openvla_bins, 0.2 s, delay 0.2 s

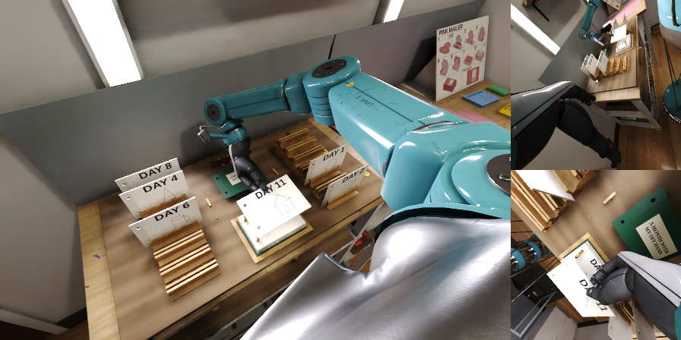R 20 46 582, 64 66 -39, -10 57 81, 0, tips 16 42 123, 21 55 125, 3 53 124. L -448 282 194, 0 67 74, -31 70 -64, 96, tips 15 12 123, 21 -106 124, 4 -106 125. Base. Head -42 48. Camera 1389, 0 -67 -74

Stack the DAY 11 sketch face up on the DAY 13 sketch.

128 129 128 128 128 128 0 128 128 128 128 128 128 128 128 128 128 128 128 128 128 128 255 128 128 128 128 128 128 128 128 128 128 128 128 128 128
